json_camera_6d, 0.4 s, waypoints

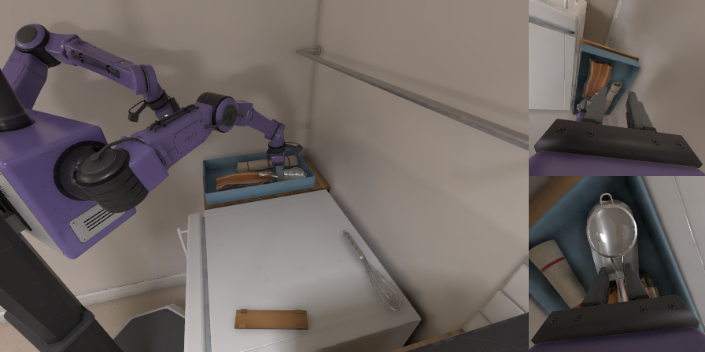R 73 -18 1065, 16 73 66, -9 68 -73, 30. L -295 -157 850, 22 54 81, -43 -69 58, 36. Base. Camera 644, -2 -82 -57
{"right": {"position": [0.073, -0.018, 1.065], "rotation": [0.983, -0.053, -0.176, -0.094, 0.677, -0.730], "gripper": 0.030}, "left": {"position": [-0.295, -0.157, 0.850], "rotation": [-0.876, 0.476, -0.074, -0.427, -0.695, 0.579], "gripper": 0.036}, "base": [0.000, 0.000, 0.000]}

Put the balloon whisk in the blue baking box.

{"right": {"position": [0.072, -0.035, 1.052], "rotation": [0.983, -0.054, -0.178, -0.095, 0.677, -0.730], "gripper": 0.030}, "left": {"position": [-0.295, -0.157, 0.850], "rotation": [-0.876, 0.476, -0.074, -0.427, -0.695, 0.579], "gripper": 0.036}, "base": [0.000, 0.000, 0.000]}
